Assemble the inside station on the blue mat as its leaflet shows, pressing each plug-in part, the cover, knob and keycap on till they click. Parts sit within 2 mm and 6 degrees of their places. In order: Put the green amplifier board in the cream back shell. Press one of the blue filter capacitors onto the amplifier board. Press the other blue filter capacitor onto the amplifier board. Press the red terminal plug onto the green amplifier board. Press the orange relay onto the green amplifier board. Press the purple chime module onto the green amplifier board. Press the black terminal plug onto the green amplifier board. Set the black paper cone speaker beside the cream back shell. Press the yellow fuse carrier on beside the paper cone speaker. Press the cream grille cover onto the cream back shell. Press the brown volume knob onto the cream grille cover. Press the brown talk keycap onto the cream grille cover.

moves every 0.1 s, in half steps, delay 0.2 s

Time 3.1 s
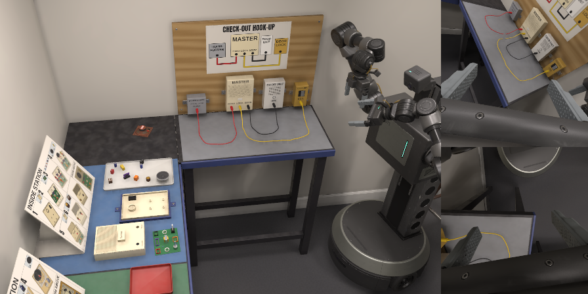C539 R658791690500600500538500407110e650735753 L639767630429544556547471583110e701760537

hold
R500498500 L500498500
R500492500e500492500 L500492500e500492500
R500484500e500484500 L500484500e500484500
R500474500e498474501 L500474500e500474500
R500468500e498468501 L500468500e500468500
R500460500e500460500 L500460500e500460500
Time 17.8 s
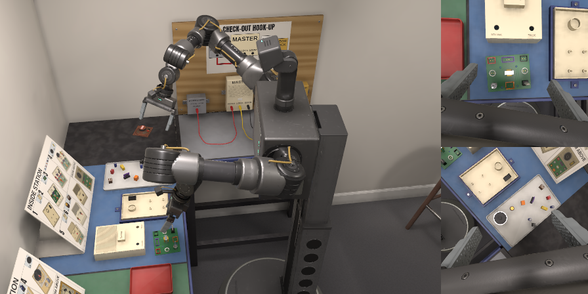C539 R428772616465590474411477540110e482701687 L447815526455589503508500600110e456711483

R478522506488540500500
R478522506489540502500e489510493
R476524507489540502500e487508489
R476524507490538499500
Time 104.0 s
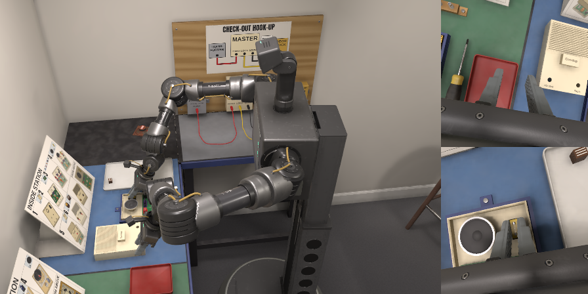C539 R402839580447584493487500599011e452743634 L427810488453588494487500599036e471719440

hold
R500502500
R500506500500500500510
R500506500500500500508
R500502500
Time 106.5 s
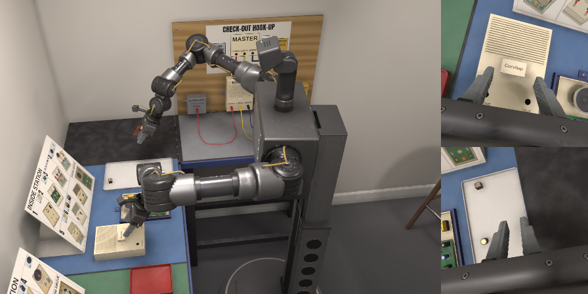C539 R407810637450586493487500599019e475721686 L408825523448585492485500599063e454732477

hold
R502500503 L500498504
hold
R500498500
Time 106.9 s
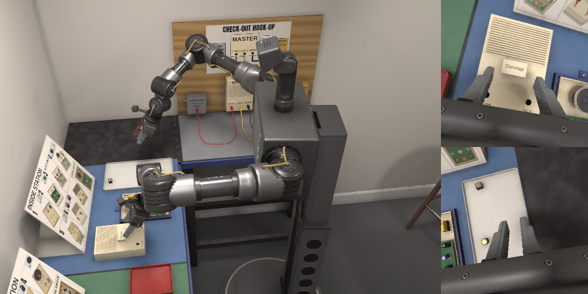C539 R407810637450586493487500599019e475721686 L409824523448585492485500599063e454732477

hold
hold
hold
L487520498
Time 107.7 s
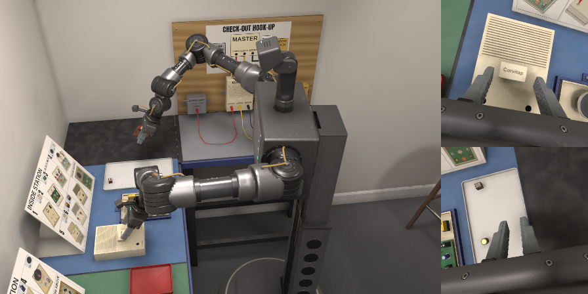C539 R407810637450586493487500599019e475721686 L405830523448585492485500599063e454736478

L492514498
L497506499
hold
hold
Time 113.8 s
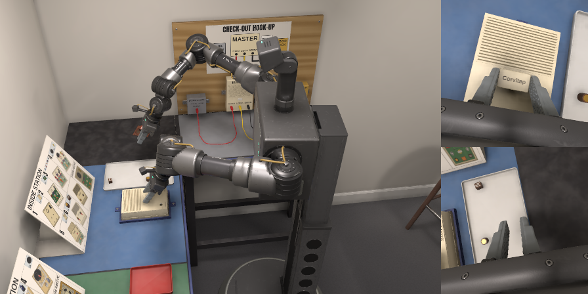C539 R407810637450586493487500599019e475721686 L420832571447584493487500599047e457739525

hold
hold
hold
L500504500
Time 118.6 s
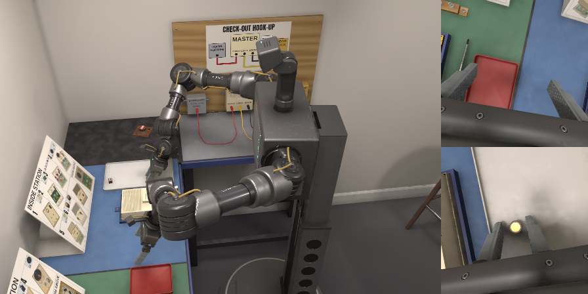C539 R416843610452587495489500599035e460742663 L426810488453588494486500599110e470717441

hold
hold
hold
hold
hold
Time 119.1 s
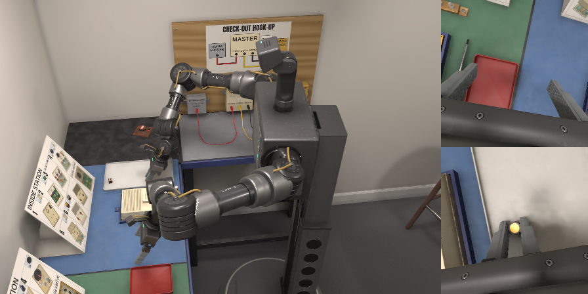C539 R416843610452587495489500599018e460742663 L426810488453588494486500599110e470717441

R500482500
R500448500
R503422493
R509414483e498434492
R518434461500498500500e487446471
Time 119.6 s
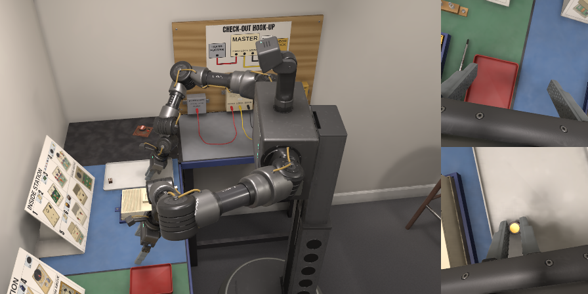C539 R416837611451587495489500599018e460737664 L426810488453588494486500599110e470717441

R529460431
R537486410502496499500
R538496400
R540500399500496500500
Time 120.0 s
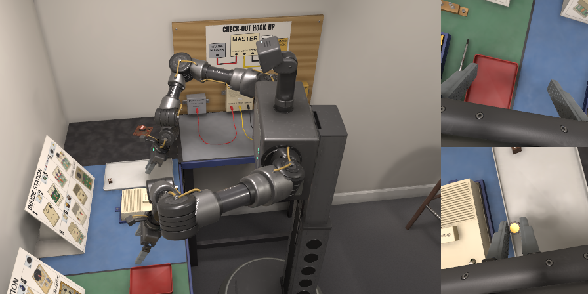C539 R420825601451587494488500599018e456729654 L427810488453588494486500599110e470717441

R541500401500496500500
R542500403500496500500e483502391
R542500403500496500500e490496387
R539506409e498508399
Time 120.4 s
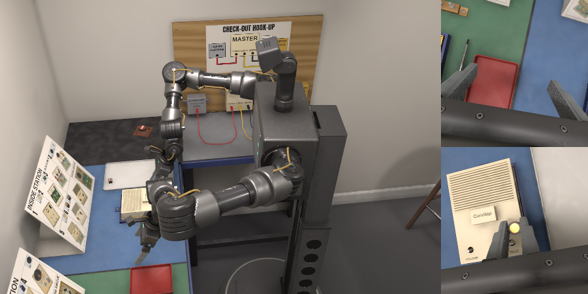C539 R428825581452587493485500599018e452730634 L426810488453588494486500599110e470717441

R533516422500498500500e502518415
R524520446500498500500
R511512475
hold
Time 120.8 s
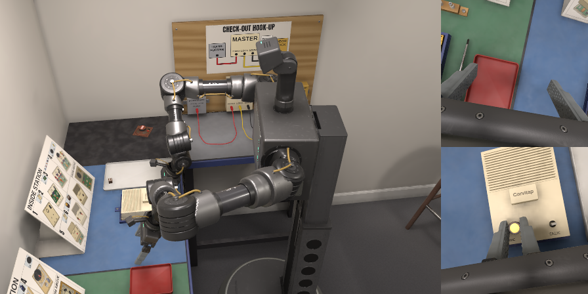C539 R435827564452587492484500599018e452732616 L427810488453588494486500599110e470717441

hold
hold
hold
hold
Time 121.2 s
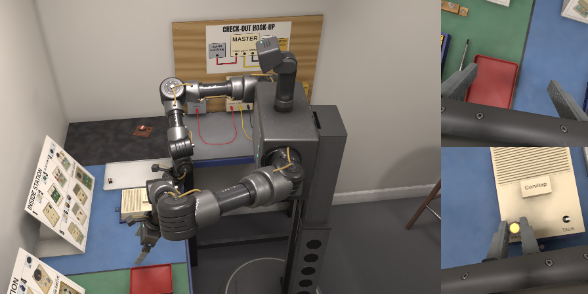C539 R436828562452587492483500599018e452733615 L426810488453588494486500599110e470717441

hold
hold
R499500503
hold
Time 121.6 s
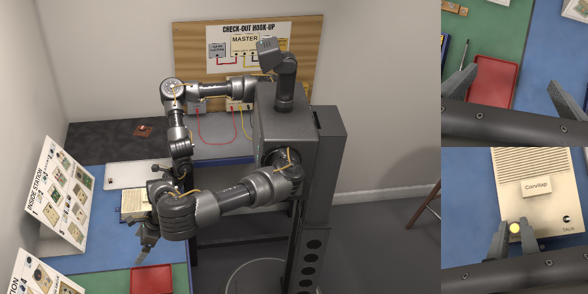C539 R436828562452587492483500599018e452733615 L426810488453588494486500599110e470717441

hold
hold
R502504499
R502510499
R500512500
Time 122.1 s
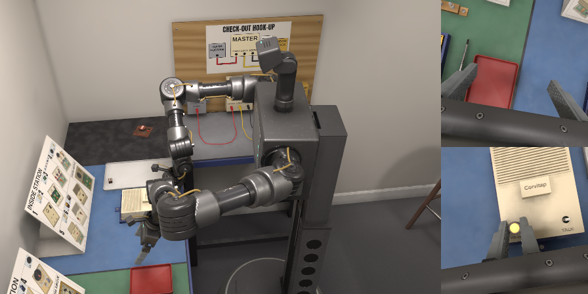C539 R436828562452587492483500599018e452733616 L426810488453588494486500599110e470717441

R500512500
R500512500
R500514500
hold
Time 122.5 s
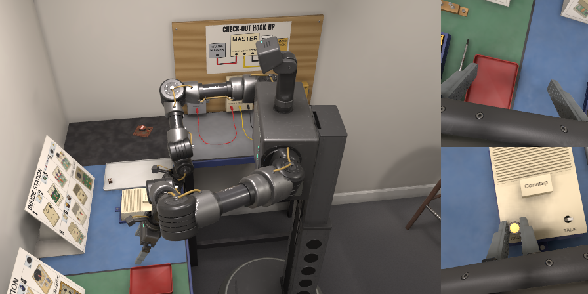C539 R436830562452587492483500599018e452735615 L426810488453588494486500599110e470717441

hold
R500510500
R500516500
R500520500
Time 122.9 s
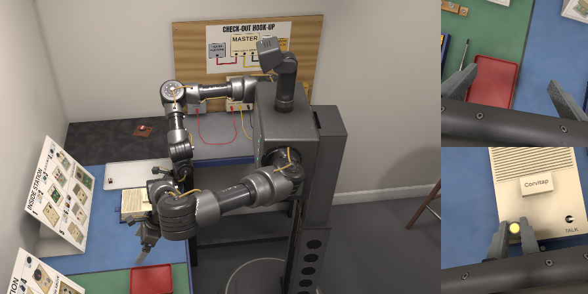C539 R436831562452587492483500599018e452736615 L427810488453588494486500599110e470717441

R500524500
R500524500
R500522500500500496500
R500514500
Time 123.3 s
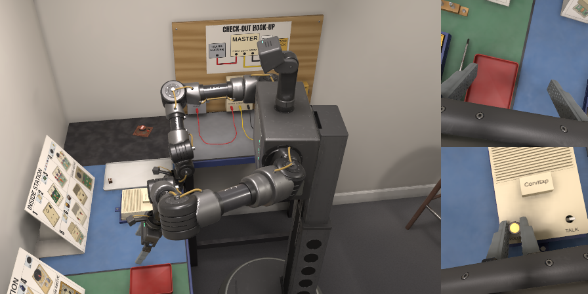C539 R436832562450586492483500599018e452737615 L427810488453588494486500599110e470717441

R500504500
R500498500
R500494500
R500492500
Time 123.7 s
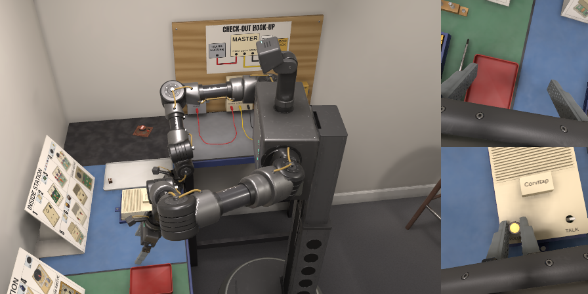C539 R436832562452587492483500599018e452736615 L426810488453588494486500599110e470718441

hold
hold
hold
R500500500
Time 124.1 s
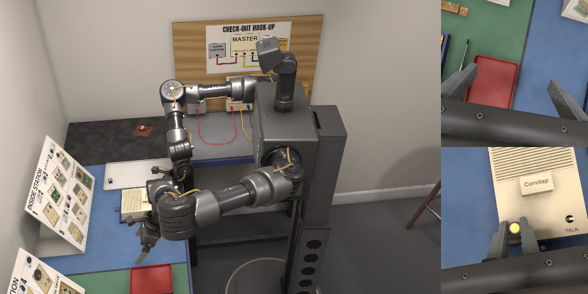C539 R436831562453588492483500599018e452736616 L426810488453588494486500599110e471717441

R500504500500500500510
R500504500500500500508
hold
hold
R503494501
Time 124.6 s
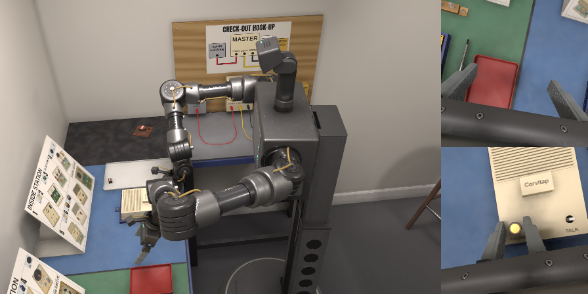C539 R436831562453588492483500599026e452736616 L426810488453588494486500599110e470717441

R502460499
R496428505
R467440531501498502500
R439480558501496502510e499480580
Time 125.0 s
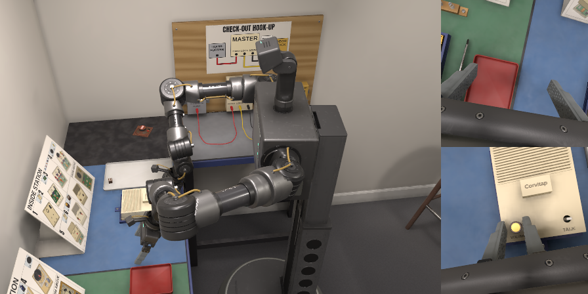C539 R436824562452588491483500599026e452730617 L426810488453588494486500599110e470717441

R420506576e502498597
R415510579498496501500e505506597
R417508580498496501500e507510594
R420506576499496503500e513506583
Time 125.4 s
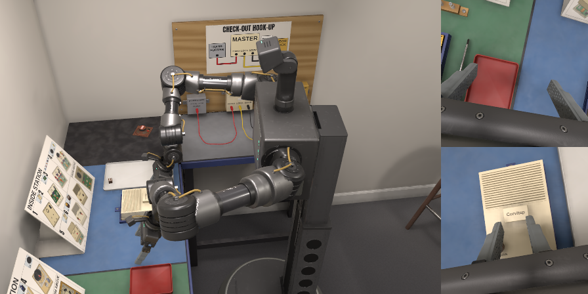C539 R424822573452587491481500598036e452728629 L426810488453588494486500599110e470717441

R420504576499496503500
R420506576499494503500
R420508576
R418508577498496501500
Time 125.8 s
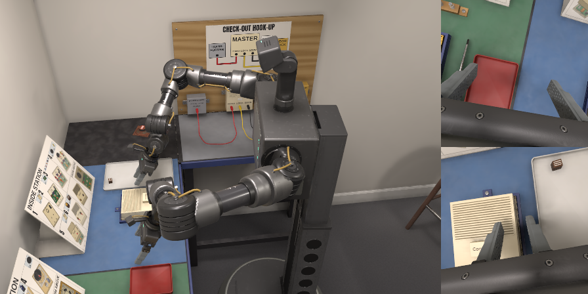C539 R407823589451587489478500598036e454729646 L427810488453588494486500599110e470717441

R419508574499496503500
R420512569499496503500
R424536548499496503500
R430554528
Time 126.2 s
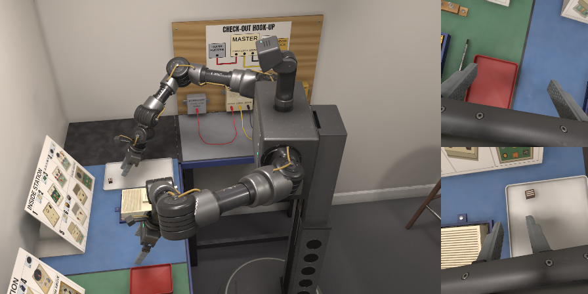C539 R389826606451586487475500597036e457733656 L426810488453588494486500599110e470717441

R459546509
R484518500
hold
hold
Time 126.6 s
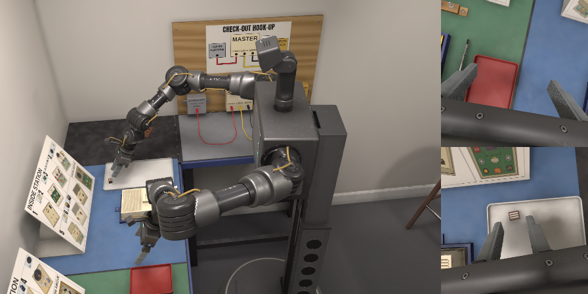C539 R379834609451586486474500596036e456741652 L426810488454588494486500599110e470717441

hold
hold
hold
R499502498
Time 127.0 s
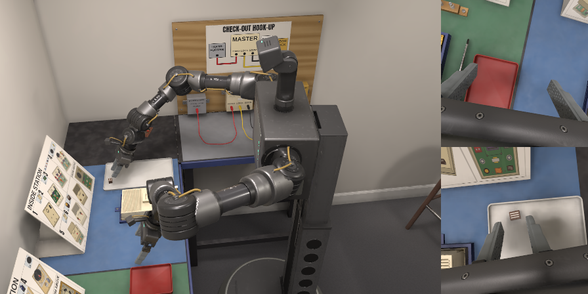C539 R380833609450586486474500596036e456741652 L427810488453588494486500599110e470717441

hold
R500500500
hold
hold
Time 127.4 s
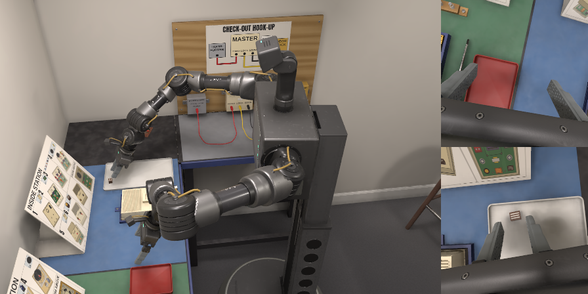C539 R379834609450586486474500597036e456741651 L427810488453588494486500599110e470717441

hold
R489520497
R478540495
R477546493
R480536493
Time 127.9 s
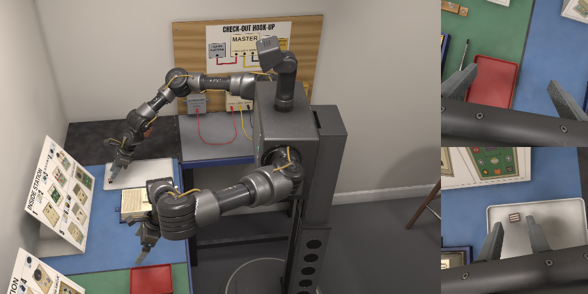C539 R378836609450586486474500597036e455742650 L427810488453588494486500599110e470717441

R486524497500502500500
R492514498
hold
hold
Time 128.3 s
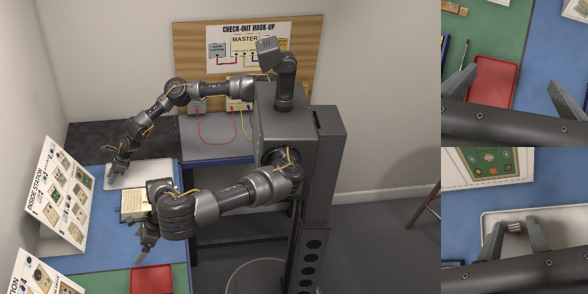C539 R374843608451586487475500597036e455750643 L426810488453588494486500599110e470717441

hold
R498500501500500500464
hold
hold
hold
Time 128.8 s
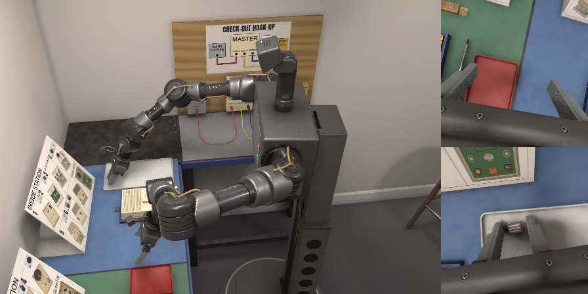C539 R374843608450586487475500597033e455750642 L426810488453588494486500599110e470717441

hold
hold
R500494500
R500464500
R502430499e496440521
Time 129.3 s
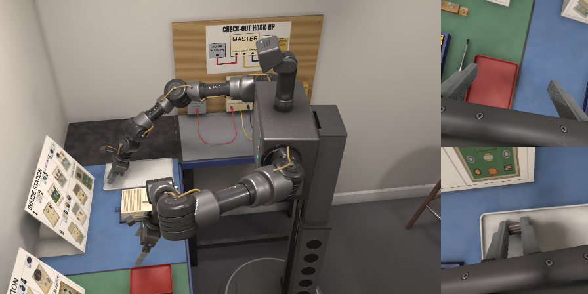C539 R374843608450586487475500597019e455750642 L426810488453588494486500599110e470717441

R513414495
R531422489
R558448477500504500500
R582474465500506500500
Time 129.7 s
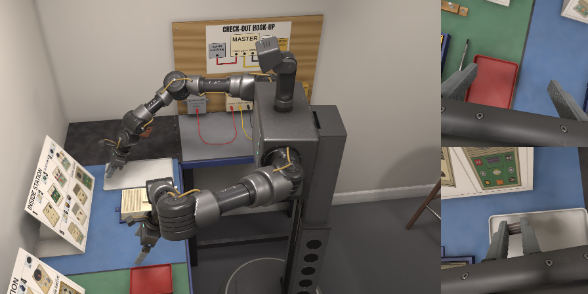C539 R375830607450586487475500597019e454738648 L426810488454588494486500599110e471717441

R598494457500506500500
R599500459501506497500
R601502458501506497500e498488497
R600500456499506498500e495488487
